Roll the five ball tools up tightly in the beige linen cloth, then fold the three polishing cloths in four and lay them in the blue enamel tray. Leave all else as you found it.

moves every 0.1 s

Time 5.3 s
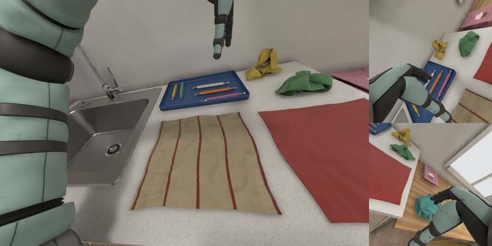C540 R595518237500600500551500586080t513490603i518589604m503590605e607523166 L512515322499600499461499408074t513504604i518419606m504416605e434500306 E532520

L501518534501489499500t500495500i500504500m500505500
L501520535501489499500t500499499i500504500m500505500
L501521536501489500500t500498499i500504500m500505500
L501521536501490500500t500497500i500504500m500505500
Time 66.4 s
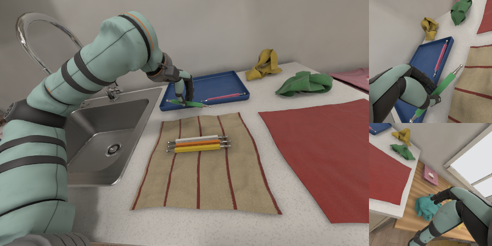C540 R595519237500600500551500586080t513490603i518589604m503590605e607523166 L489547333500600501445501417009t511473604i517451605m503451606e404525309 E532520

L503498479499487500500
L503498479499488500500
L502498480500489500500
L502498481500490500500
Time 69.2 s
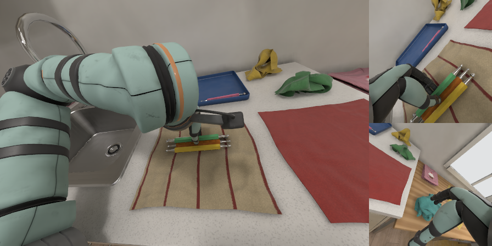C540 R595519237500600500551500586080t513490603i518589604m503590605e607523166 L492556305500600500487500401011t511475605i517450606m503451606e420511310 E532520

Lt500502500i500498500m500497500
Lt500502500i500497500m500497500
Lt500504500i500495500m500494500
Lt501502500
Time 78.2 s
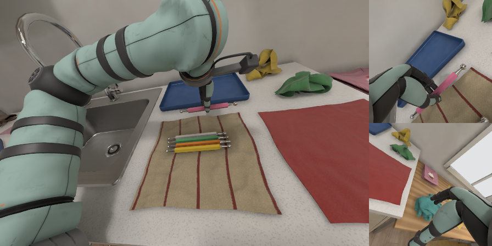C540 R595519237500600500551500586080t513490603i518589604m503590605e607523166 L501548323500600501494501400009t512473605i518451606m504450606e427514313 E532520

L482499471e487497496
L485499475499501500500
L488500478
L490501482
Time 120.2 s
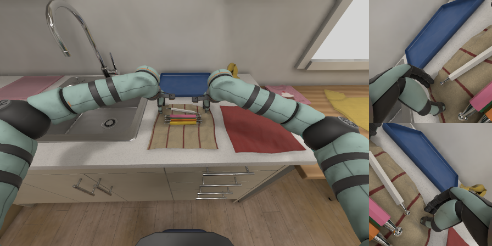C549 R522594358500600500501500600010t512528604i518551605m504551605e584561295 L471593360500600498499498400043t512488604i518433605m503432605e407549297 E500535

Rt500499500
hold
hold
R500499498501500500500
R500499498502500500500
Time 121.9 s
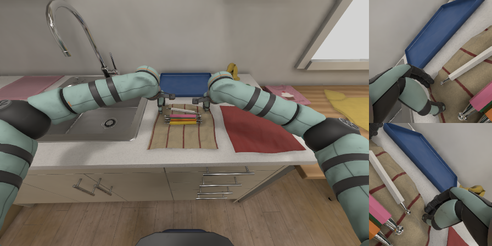C548 R522594358500600503500497600001t513535602i518548604m504549604e585562294 L471593360500600498499498400043t512488604i518433605m503432605e407549298 E500535

Rt502517492i499489496m500494498
Rt503519490i499486494m500494498
Rt504521488i500484493m500493497
Rt504522488
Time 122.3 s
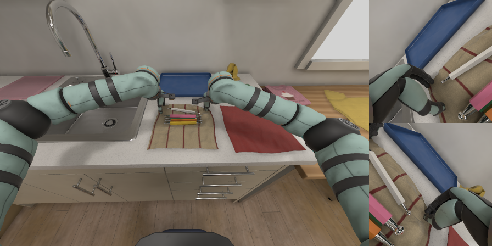C549 R522595358500600503500497600000t511538602i514547604m503546603e585562294 L471593360500600498499498400043t512488604i518433605m503432605e407549298 E500535

Ri503484493
Rm501493497
Rt505523487i503483492
hold
Rt505523487
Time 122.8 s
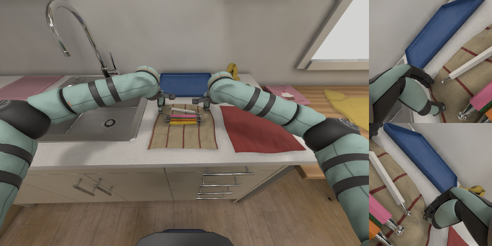C549 R522594358500600503500497600000t512538602i516547604m504545604e585562294 L471593360500600498499498400043t512488604i518433605m503432605e407549298 E500535

Ri501483492m500493497
L500499499
L501501499
Rt504524487m501493497 L502502499
Ri500482492 L501502499
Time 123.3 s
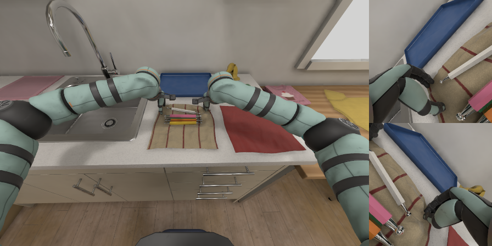C549 R522594358500600503500497600000t513538602i517547604m503544604e585562294 L471594360500600498499498400043t512488604i518433605m503432605e407550298 E500535

L501501499
Rt504524486m501493496 L500501499
Rt504525486i500481491m501492496
Li500499500
L500501499500500500500m500500501
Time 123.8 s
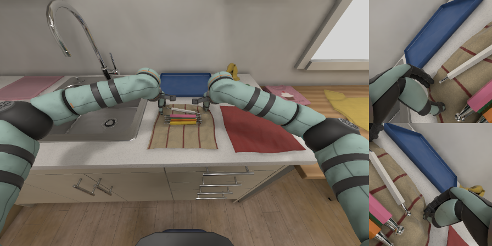C548 R522594358500600503500497600000t513538603i516547605m504544604e585562295 L472594361500600499499499400043t512488604i518433605m503432605e407550298 E500535

Rt504525485
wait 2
Lt500499500i500501500m500501500
Lt501497500
Lt500499500
L500501498t500497500i500502500
Lt501491499i500506500m500503500
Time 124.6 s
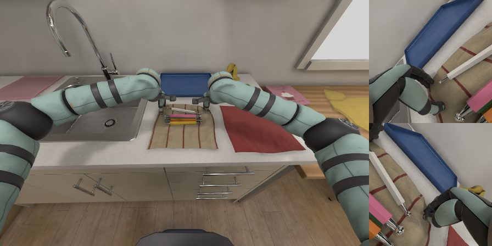C548 R521594358500600503500497600000t513538603i516547605m504544604e585562295 L472594361500600499499499400041t513487604i518433605m503433605e407550298 E500535

Lt501486498i500510499m500505500
Lt501486498i500510499m500506500
Lt501488497i500510498m500507499
Lt500494499i500505499
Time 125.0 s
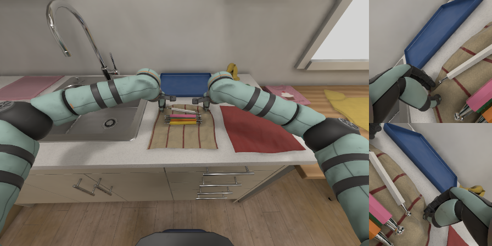C548 R521594358500600503500497600000t513538603i516547605m504544604e585562295 L472595360500600499499499400020t514473603i518442604m503439604e407551298 E500535

L500500498t500499500i500503500m500503500
L500499497t499502501m500502501
Lt500501501
L499500498t500501501
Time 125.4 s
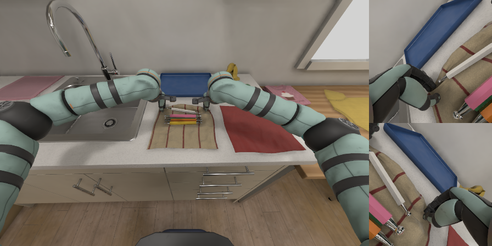C548 R521594358500600503500497600000t513538603i516547605m504544604e585562294 L472595360500600499499499400013t514471602i518447604m503444604e407550298 E500535

Lt500498500i500502500m500502500
L500500498t500495499i500504500m500503500
Lt501490497i500507499m500504500
L500500498t501485494i500510497m500506499
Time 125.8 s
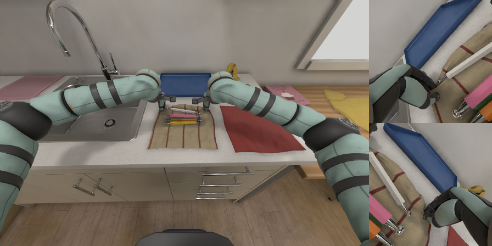C548 R522594358500600503500497600000t513538603i516547605m504544604e585562294 L472595360500600499499499400005t514466602i518451604m503447604e407550298 E500535

Lt502482492i499513495m500508498
L500499498
L500499498t502482491i499514494m500506498
L500499498t503481490i500516493
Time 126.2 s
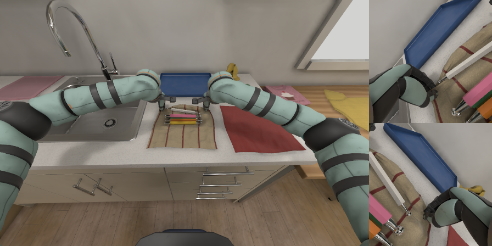C548 R521594358500600503500497600000t513538603i516547605m504544604e585562294 L472595359500600499499499400000t514463601i517452604m503453603e406550298 E500535

Lt503480490i500517493m501505498
L500500498t502480489m501505498
L500499498t503480489m501506498
Li495515493
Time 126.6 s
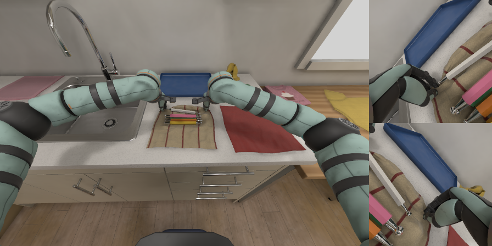C548 R522594358500600503500497600000t513538603i516546605m504544604e585562294 L472595359500600499499499400000t514461601i522455604m504454603e406550298 E500535

Lm500507498
Li497516492m500507497
L499500499t506479489i501518492
hold
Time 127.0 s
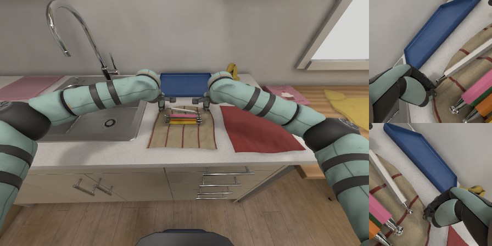C548 R521594358500600503500497600000t513538603i516546605m504544604e585562294 L472595359500600499499499400000t510461601i516454604m504453604e406550297 E500535

hold
L500500499t505478488i499518491m500509496
hold
hold
Lm500509495
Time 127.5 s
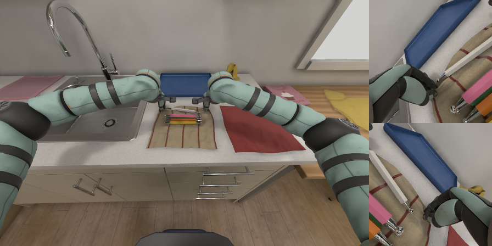C548 R522594358500600503500497600000t513538603i516546605m504544604e585562295 L472595359500600499499499400000t512461602i518454604m504453604e406550298 E500535

R500499500 L500499499t505477487
R500497500498501500500 L500497500
R500496500 L499496501501500500500m501509496
R500495500498500500500 L499495501
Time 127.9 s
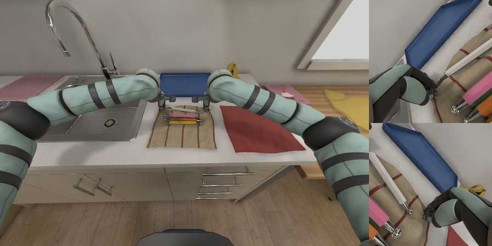C549 R521594358500600501501499600000t513538603i516547605m504544604e584561295 L471594359500600499499499400000t512461602i519454604m504454604e406550297 E500535

R501496501 L499495502
R501497502 L499496503i498518491
R501497504 L500497505
R500497506 L500498507
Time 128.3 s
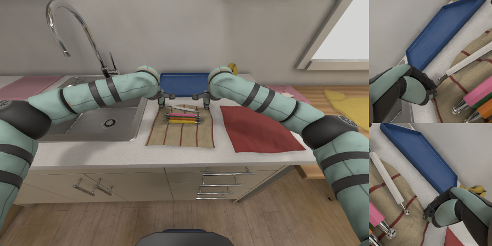C548 R522593360500600500501500600000t513538603i516547605m504544604e583561295 L471593361500600500499500400000t511461602i517454605m504454604e407550298 E500535

R500498507 L499498507m500510495
R501498508 L499498507i499519490
R501497507 L499498507
R501498505 L499498506
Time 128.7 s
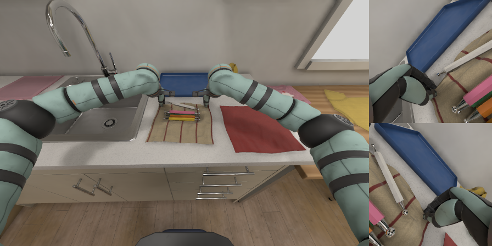C549 R522593364500600500501500600000t513538603i516546605m504544604e582560296 L471593365500600499499499400000t511461602i517454605m503454604e409550298 E500535

R500498504 L500498504
R500498502 L500498502
hold
hold
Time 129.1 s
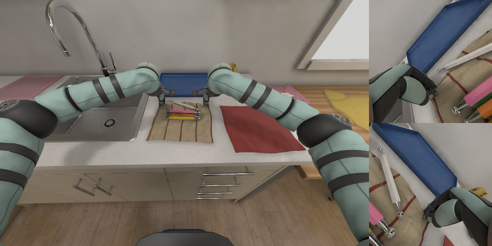C549 R522593365500600500501500600000t513538603i516546605m504544604e581560296 L471593366500600500499500400000t511461602i517454605m503454604e410550298 E500535

hold
hold
hold
hold
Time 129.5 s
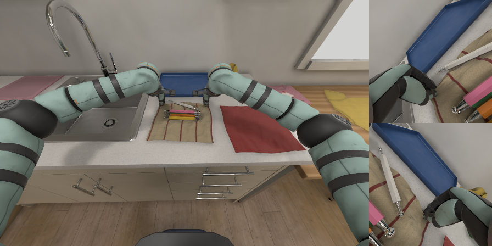C549 R522593365500600500501500600000t513538603i516546605m504544604e581560296 L471593366500600500499500400000t511461602i517454605m503454604e409550299 E500535

hold
hold
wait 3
L500501498
L501503497
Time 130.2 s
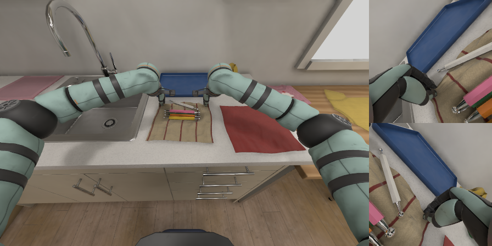C549 R522593365500600500501500600000t513538603i516546605m504544604e581560296 L471593366500600500499500400000t511461602i517454605m503454605e409550299 E500535

Lt504484492i499514494m501507497
L500499498t503498499i500504498m501501499
Lt502510502i500496500m501496500
Lt502512503i500495501m500495501
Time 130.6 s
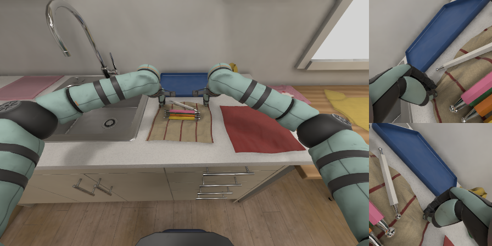C549 R522593365500600500501500600000t513538603i516546605m504544604e581560296 L471594366500600500499500400000t511463602i518453605m504452605e409551298 E500535

Lt502512503i500495501
Lt500507501i500496500m500497500
Li500497500m500497500
Lt500501500m500498500
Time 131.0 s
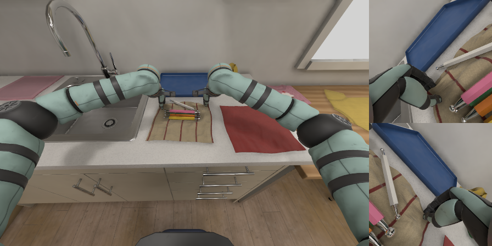C549 R522593365500600500501500600000t513538603i516546605m504544604e581560296 L471594366500600500499500400014t513474605i517448605m503448605e409551298 E500535

R500498499
Lt500502500i500498500m500497500
Lt500502500i500498500
Li500498500
Ri500481490
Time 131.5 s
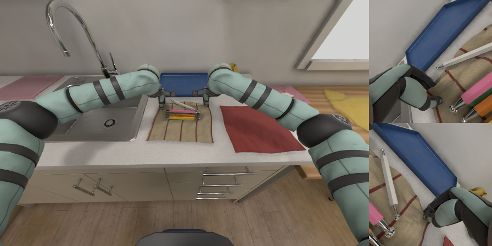C549 R522593365500600500501500600000t513538603i516546605m504544604e581560296 L471594366500600500499500400019t513476605i517445605m503444605e409551298 E500535

hold
R500499499500499500500 L500495499
R500499499500497500500 L500491499
R501498499500495500500 L501487498
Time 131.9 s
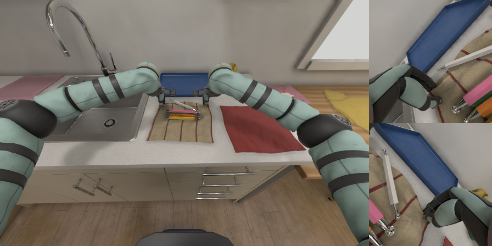C549 R522593365500600500498500600000t514539603i518546605m504543604e581561296 L471592366500600500499500400020t513477605i518444605m503444605e409550298 E500535

R501498498500494500500t503525485 L501485498
R500499498500492500500 L501486499
R500499498500491500500 L502489499
R500499498500490500500 L505494499500502500500
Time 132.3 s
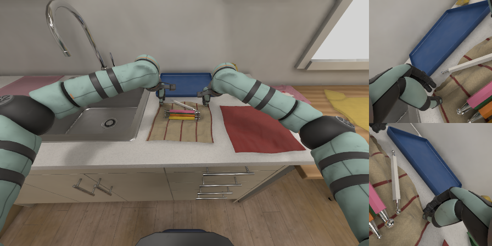C549 R522593365500600500485500599000t513539603i518546605m504544604e583561295 L472587366500600500498500400020t513477605i518444605m503444605e410547299 E500535

R500499498500489500500 L508498500500505500500
R500499499500490500500 L512499501500508500500
R500499499500491500500 L516500501500511500500
R500499498500491500500 L520500501500514499500
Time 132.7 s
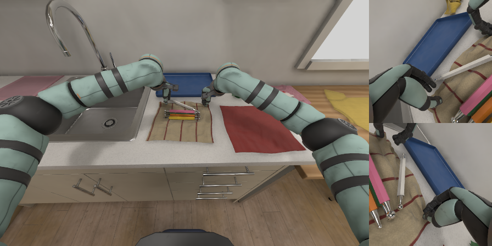C549 R522593365501600500470500595000t513539603i518546605m504544604e584562294 L478587366500600499484499401020t513477605i517444605m503444605e413548300 E500535

R500499498500493501500 L522499502501515499500
R500498498501495501500 L524500502501515500500
R500498499500497500500 L523500502500516500500
R500499499500498500500 L521499502500515500500
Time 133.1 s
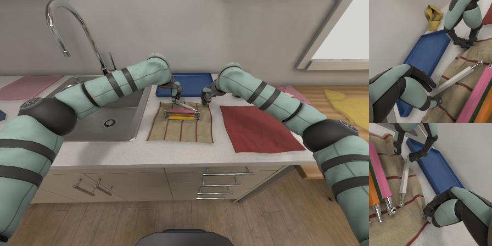C549 R522593365500600500464500593000t513539603i518546605m504544604e585563294 L487588368500600499463499407020t513477605i517444605m503444605e419551302 E500535

Rm500492495 L517499501500512500500e515502503
L513499500501509499500e511501502
L508499499501506499500
L503499499
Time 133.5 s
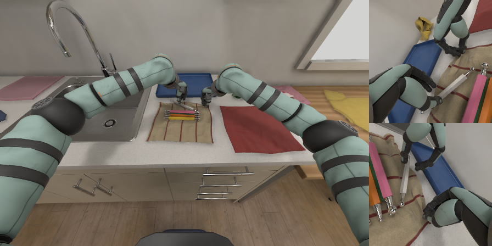C548 R522593365500600500463500593000t513539603i518546605m503543604e585563294 L494588369500600500450500414020t513477605i517444605m503444605e423552303 E500535

hold
R500498499 L500498499500500500500
hold
hold
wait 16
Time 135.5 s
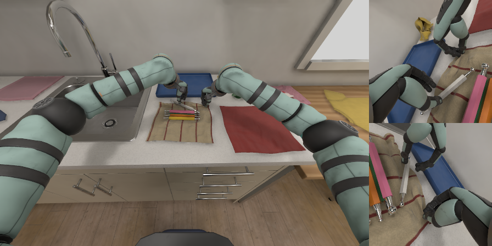C548 R522593365500600500463500593000t513539603i518546605m503543604e585563294 L494588369500600500450500414020t513477605i517444605m503444605e424552303 E500535

hold
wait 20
L499499498
L500501498500501500500
L501503498500502500500
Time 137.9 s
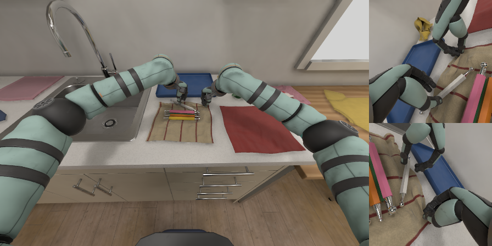C548 R522593365500600500463500593000t513539603i518546605m503543604e585563294 L494589368500600500449500414020t513477605i517444605m503444605e424552303 E500535

L503505498500502500500
L503507498500503500500
L503507497500503500500
L502506497500502500500
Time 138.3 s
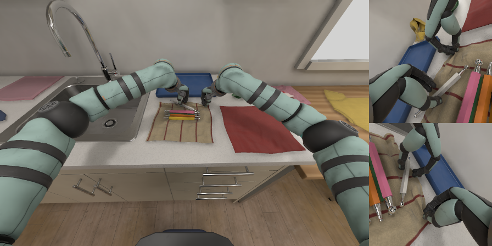C548 R522593365500600500463500593000t513539603i518546605m503543604e585563294 L495593368500600499445499416020t513477605i517444605m503444605e424554302 E500535

L501505498
L500504499
L499502499
L499500498
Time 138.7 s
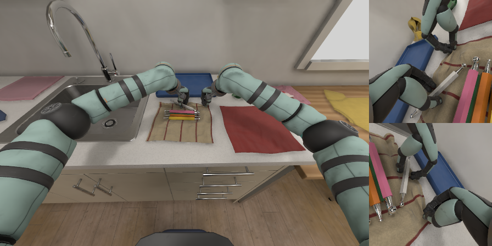C548 R522593365500600500463500593000t513539603i518546605m503543604e585563294 L495595368500600499445499416020t513477605i517445605m503444605e425556302 E500535

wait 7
Li501500500
hold
hold
L500499499
hold
Li499499500
L499498499t500495500i499504500m500504500
Lm500505500
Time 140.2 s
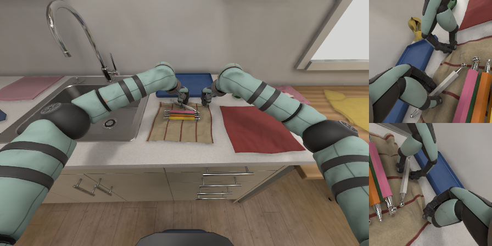C548 R522593365500600500463500593000t513539603i518546605m503543604e585563294 L495595368500600499445499416018t513476605i518445605m503445605e425556303 E500535

Lt500495500i500505500m500505500
L500498498t500495500i500505500m500505500
Lt500499500i500505500m500500499
Lt500495498i500503499m500502499
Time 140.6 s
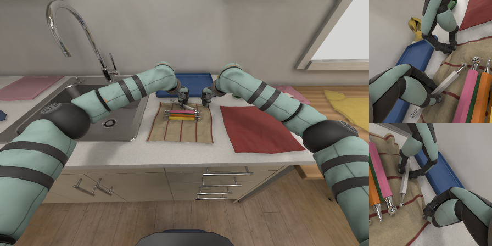C548 R522593365500600500463500593000t513539603i518546605m503543604e585563294 L495594368500600499445499416011t513473605i518450606m503449605e425556302 E500535

Lt501490497i500506498m500504499
hold
hold
hold
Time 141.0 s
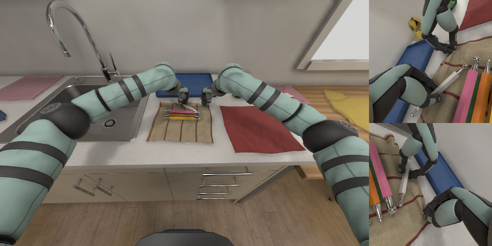C548 R522593365500600500463500593000t513539603i518546605m503543604e585563294 L495594368500600499445499416009t513472605i518451606m503450606e425556303 E500535

hold
hold
L500495499
L500491499
L499489498
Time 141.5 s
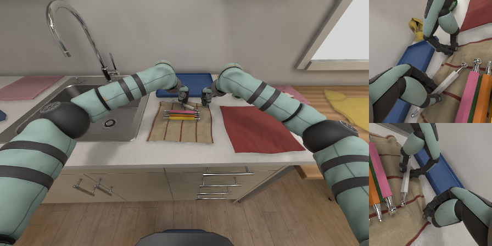C548 R522593365500600500463500593000t513539603i518546605m503543604e585563294 L496593368500600499445499416009t513472605i518450606m503450606e425555302 E500535

L499489498
L500487498
L500486497
L500490497
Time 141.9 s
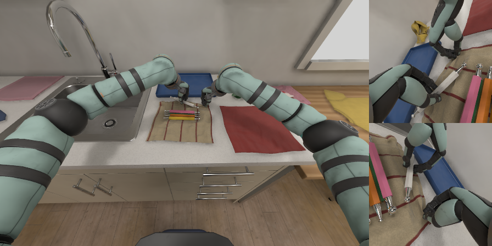C548 R522593365500600500463500593000t513539603i518546605m503543604e585563294 L495589368500600499445499416009t513472605i518450606m503450606e425552303 E500535

hold
hold
hold
L499495494500499500500
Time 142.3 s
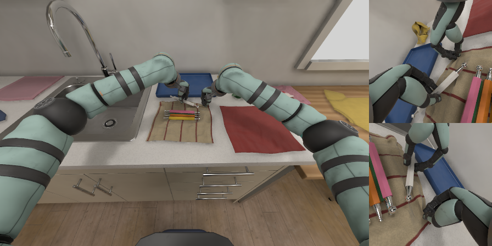C548 R522593365500600500463500593000t513539603i518546605m503543604e585563294 L495587367500600499445499416009t513472605i518450606m503450606e425552303 E500535

L498492489500497500500
L497491485500495500500
L498491482500494500500
L498494483500493500500
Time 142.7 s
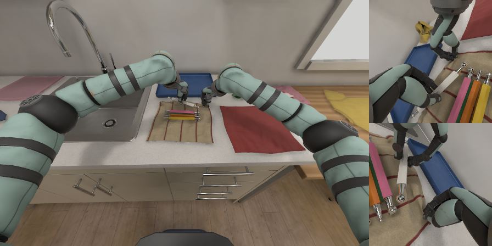C548 R522593365500600500463500593000t513539603i518546605m503543604e585563294 L495584362500600500451500413009t513472605i518450606m503450606e420549302 E500535

L499498484500492500500
L499499484500492500500
L500499483500491500500
L499500484500490500500
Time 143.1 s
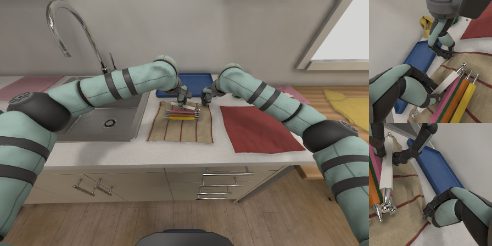C548 R522593365500600500463500593000t513539603i518546605m503543604e585563294 L494584354500600500465500406009t513472605i518450606m503450606e418547301 E500535

L499500485499491500500
L499500487499491500500
L499500489500491500500
L500502491500491501500
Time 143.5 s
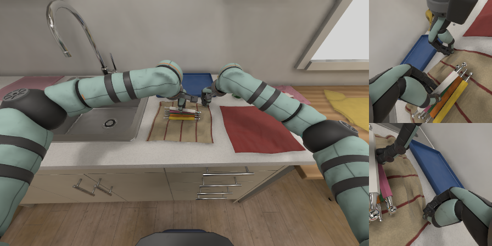C548 R522593365500600500463500593000t513539603i518546605m503543604e585563294 L494585349500600500478500402009t513472605i518450606m503450606e417545301 E500535

L500504492499491501500
L499506493500491500500
L499507494500491500500
L499505496500493500500
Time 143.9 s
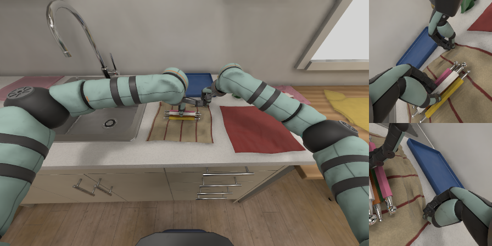C548 R522593365500600500463500593000t513539603i518546605m503543604e585563294 L494589347500600499492500400009t513472605i518450606m503450606e419544302 E500535

L499503497500495500500
L500501497
hold
L499499499
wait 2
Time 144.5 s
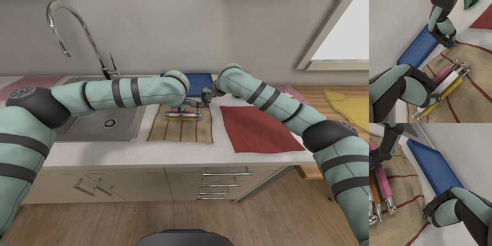C548 R522593365500600500463500593000t513539603i518546605m503543604e585563294 L493590346500600499495499400009t513472605i518450606m503450606e420544302 E500535

L500498499
hold
L500500498
L500501498
L500501498
